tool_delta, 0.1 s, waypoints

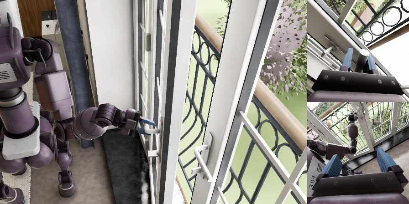R -730 684 763, 96 28 3, -4 24 -97, 94. L 5 819 792, 96 27 -10, 28 -81 52, 29. Camera 1862, 2 66 75, 100 -2 0

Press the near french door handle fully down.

R500501500500501500500 L496483504501495484499
